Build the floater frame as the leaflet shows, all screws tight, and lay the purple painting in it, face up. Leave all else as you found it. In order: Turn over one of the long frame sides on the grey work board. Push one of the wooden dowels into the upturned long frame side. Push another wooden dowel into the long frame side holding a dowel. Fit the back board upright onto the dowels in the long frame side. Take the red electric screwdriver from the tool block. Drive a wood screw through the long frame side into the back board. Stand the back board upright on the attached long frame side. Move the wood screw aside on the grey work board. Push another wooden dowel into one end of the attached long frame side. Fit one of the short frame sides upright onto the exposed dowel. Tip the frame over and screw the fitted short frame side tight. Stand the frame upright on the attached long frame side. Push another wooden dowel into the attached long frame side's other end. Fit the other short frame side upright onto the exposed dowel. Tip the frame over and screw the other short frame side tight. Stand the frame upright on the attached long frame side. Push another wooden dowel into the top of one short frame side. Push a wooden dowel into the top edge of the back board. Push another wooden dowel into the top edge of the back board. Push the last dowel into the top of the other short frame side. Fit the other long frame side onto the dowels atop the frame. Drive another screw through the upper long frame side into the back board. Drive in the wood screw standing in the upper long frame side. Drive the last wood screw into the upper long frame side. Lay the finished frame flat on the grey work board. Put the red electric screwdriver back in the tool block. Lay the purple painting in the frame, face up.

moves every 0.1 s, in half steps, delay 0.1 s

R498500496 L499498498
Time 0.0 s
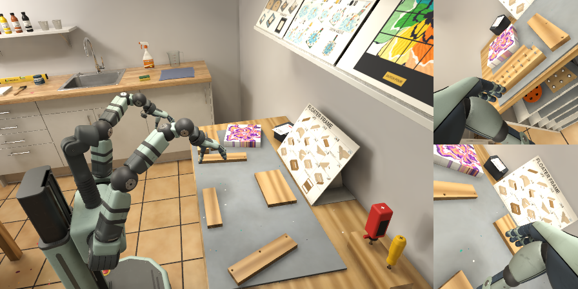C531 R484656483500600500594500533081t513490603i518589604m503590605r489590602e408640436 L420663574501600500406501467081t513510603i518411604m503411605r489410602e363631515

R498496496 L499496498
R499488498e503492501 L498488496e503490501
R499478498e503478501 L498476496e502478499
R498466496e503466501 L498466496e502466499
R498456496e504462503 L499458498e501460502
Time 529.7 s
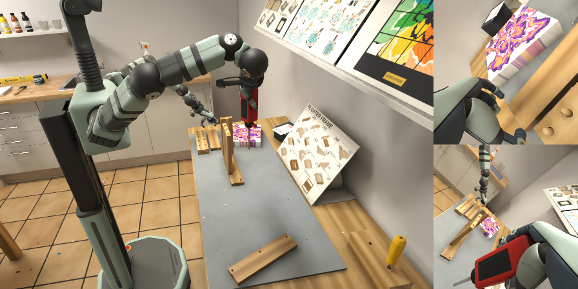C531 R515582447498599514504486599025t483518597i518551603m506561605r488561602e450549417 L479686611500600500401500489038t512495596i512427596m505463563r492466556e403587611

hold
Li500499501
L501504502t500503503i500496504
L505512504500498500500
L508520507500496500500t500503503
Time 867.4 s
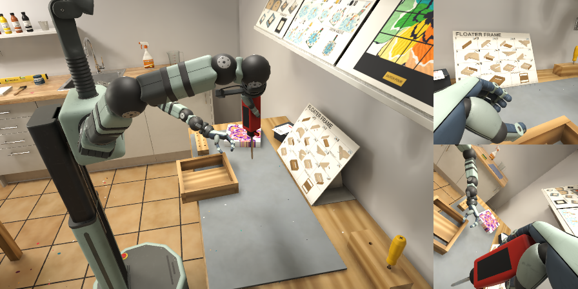C531 R515582433502599515504485599025t483518596i517552603m507561605r489560602e443550394 L501667512523560423403510479038t513486604i518436605m503435605r490435602e410625586

L498562501495498525500
L496540502497500515500
L496514502499500507500
hold
hold
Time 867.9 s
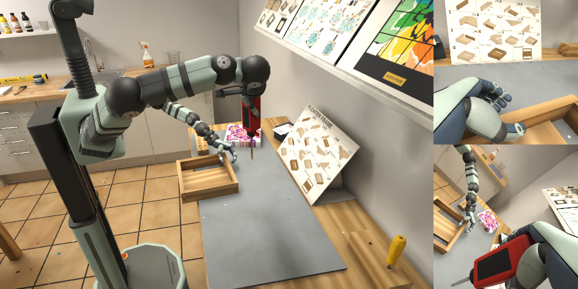C531 R515582433502599515504485599025t483518597i517552603m507561605r489560602e443550394 L502681512511561421403490479038t513486604i518436605m503435605r490435602e414627581

hold
hold
hold
L497500504
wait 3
L497512486e504516486
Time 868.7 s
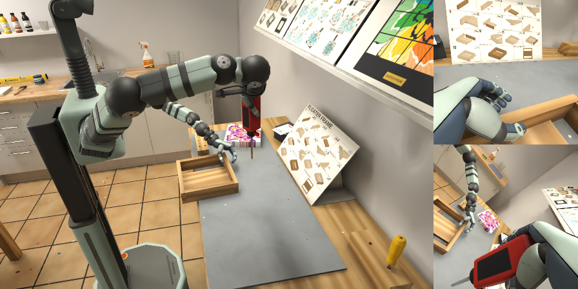C531 R515582433502599515504485599025t483518597i517552603m507561605r489560602e443550394 L502681512511561422403490479038t513486604i518436605m503435605r490435602e414627581

L498524471t500499500i500502500m500502500r500502500e509524475
L501530463t500496500i500505500m500505500r500505500
L503526467
L498518480t500496500i500505500m500505500r500505500
Lt500496500i500505500m500505500r500505500
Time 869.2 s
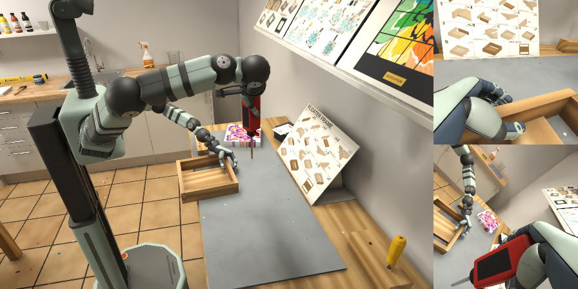C531 R515582433502599515504485599025t483518597i517552603m507561605r489560602e443550394 L502687506511561421403490479032t513483604i518439605m503439605r490439602e416631575

Li500505500m500505500r500505500
L496498502t500496500i500505500m500505500r500505500
Lt500496500i500505500m500505500r500505500
L497498499t500496500i500505500m500505500r500501500
Lt500496500i500505500m500500499
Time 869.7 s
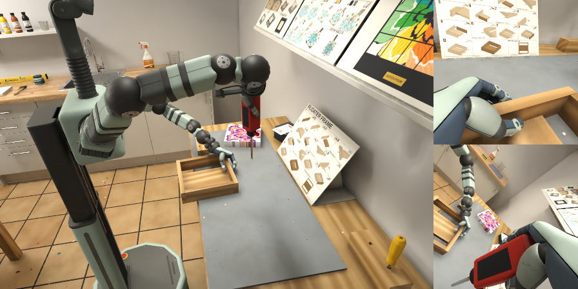C531 R515582433502599515504485599025t483518597i517552603m507561605r489560602e443550394 L503687505511561422403490479020t513478604i518446605m503446605r490445603e417632575

Lt500496500i500501500m500499500
Lt500499500i500502500m500502500r500501500
Lt501487496i499509497m500507498r500503499
Lt503475490i499517493m501511496r500505498
Lt504467483i499522489m501513494r500506498
L497498499t504469484i499521490
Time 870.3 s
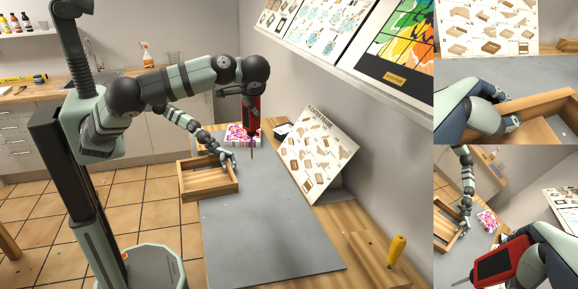C531 R515582433502599515504485599025t483518597i517552603m507561605r489560602e443550394 L503687505511561422403490479013t513474604i517449605m503448605r490446602e417632575

L510498493500502500500t504468484m500513495
L525498484m500512495
L541498475500502500500t504467483
L553498472500504500500
L558498469
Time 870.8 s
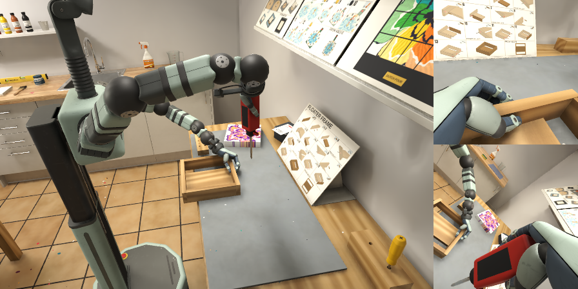C531 R515582433502599515504485599025t483518597i517552603m507561605r489560602e443550394 L508687501509561421402490481012t512475604i519451605m503449605r490447602e421631569

L558498469502502499500
L556498470502502499500
L555500471500502500500
L546500475500502500500
L533500482
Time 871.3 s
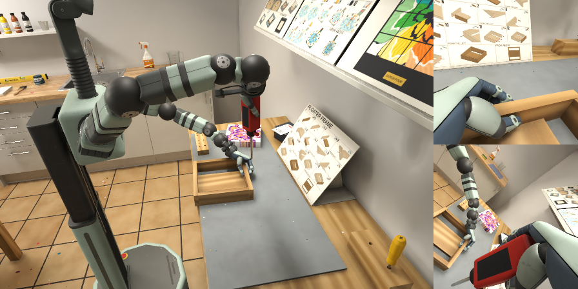C531 R515582433502599515504485599025t483518596i517552603m507561605r489560602e443550394 L523687493506561421402490485012t512475604i519451605m503449605r490447602e432628549

L516498491
hold
L498498501
hold
Lt506466483
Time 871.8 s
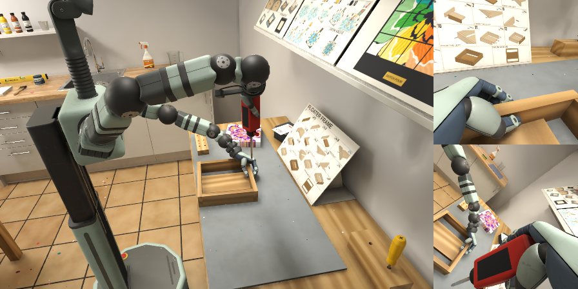C531 R515582433502599515504485599025t483518596i517552603m507561605r489560602e443550395 L526687491505561421402490486012t512475604i519452605m503449605r490447602e434627535

Lt504473489i498514494m501508497r500504499
Lt501490497i499505498m500503499r500501500
Ri500478488m497485495r502491498 L497496504t500501500i500499500m500499500r500499500
hold
Li500499500m500499500r500499500
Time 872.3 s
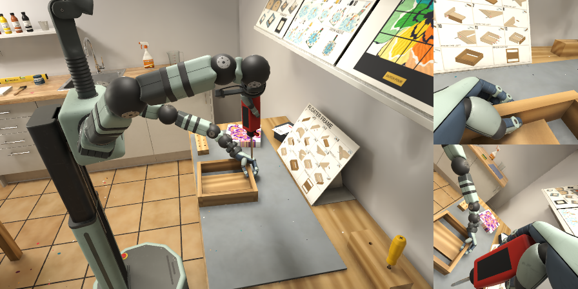C531 R515582433502599515504485599026t483518597i517551603m506561605r489560602e443550394 L526687491505561421402490485015t512478604i519451605m503448605r489446602e434627535

L495496503499500498500t500499500i500499500m500498500r500498500
L494496501t500501499i500497500m500497500r500496500
Lt500504499i500492500m500493500r500493500
Lt501507500i499489501m500491500r500491500
Li499490501r500494500
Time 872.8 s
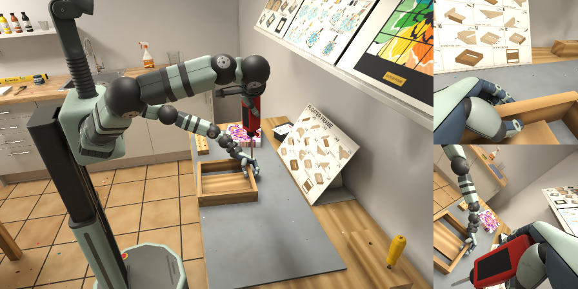C531 R515582432502599515504485599026t483518597i517551603m505561605r489560602e443550394 L527687491506561421402490485024t512481604i519446605m503443605r489441602e434627534

Lt501502500i499494500
hold
Lt500499500i499499500
L491486516
L490462540
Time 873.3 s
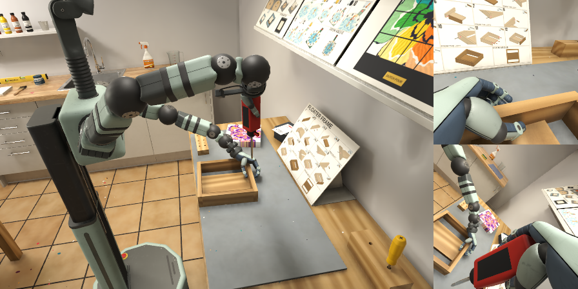C531 R515582433502599515504485599026t483518597i517551603m505561605r489560602e443550394 L527687491506561421402490485034t513485604i518437605m503438605r489437602e434627534

L490432549e495478596
L489408535e495468580
L491414516
L492450502
hold
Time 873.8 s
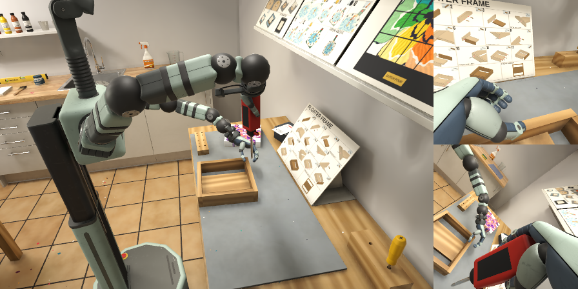C531 R515582433502599515504485599026t483518597i517551603m505561605r489560602e443549394 L526670499506561421402491485034t513484604i517437606m503438605r489436602e433621555

hold
hold
B500499503
L496498505 B501496511
B501491523
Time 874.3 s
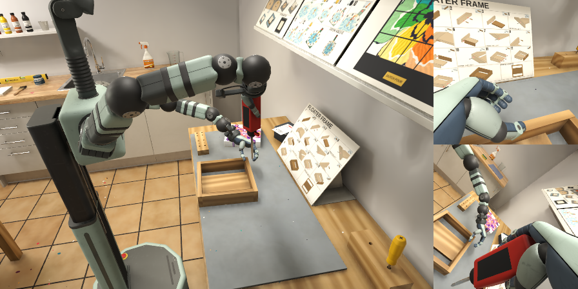C531 R516582433502599515503485599026t483518597i517551603m505561605r489560602e443550394 L526670499506561421402490485034t513484604i517437606m503438605r489436602e433620556

B502485537
B503480549
B505476560
B505473568
B506471574
